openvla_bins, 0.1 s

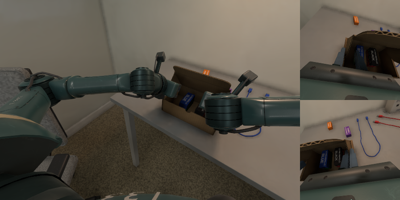R 244 14 440, 50 -4 87, 81 38 -45, 2. L 91 -51 528, 53 -2 85, 79 39 -48, 30. Base. Camera 413, 0 -76 -65

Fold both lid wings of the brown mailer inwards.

128 128 128 128 128 128 0 124 126 118 128 128 128 70 128 128 128
